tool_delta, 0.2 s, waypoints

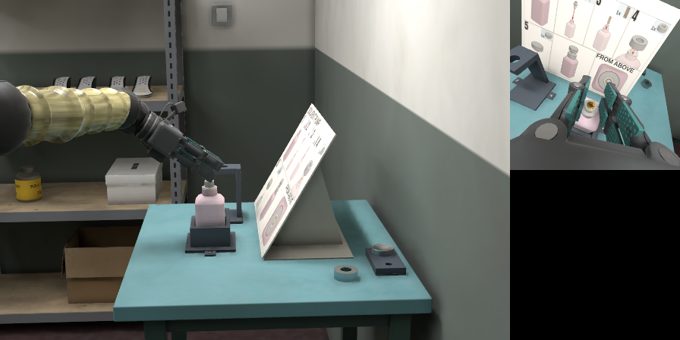R -104 376 1589, 79 59 17, 21 0 -98, 26. Base. Camera 553, 0 24 97, 100 1 0

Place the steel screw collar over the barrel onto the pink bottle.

R500500500500500500499
